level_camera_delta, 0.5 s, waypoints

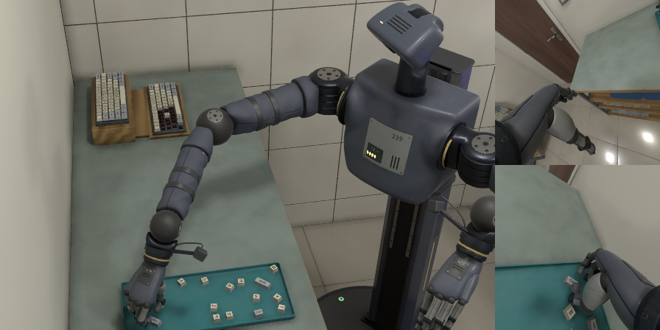R -214 1260 1072, 0 100 -1, -46 -1 -89, 9, tips 18 30 107, 18 64 108, 7 44 74, -10 40 66, -21 39 59. L 380 1061 922, 0 100 0, 68 0 74, 96, tips 15 12 123, 21 -106 124, 4 -106 125, -13 -107 122, -28 -104 102. Base. Camera 1284, 0 61 80, 100 -1 0

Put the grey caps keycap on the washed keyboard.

R501518502500500500499t500500500i500499500m500500499r500500500l500500500 L500500500 B500500501
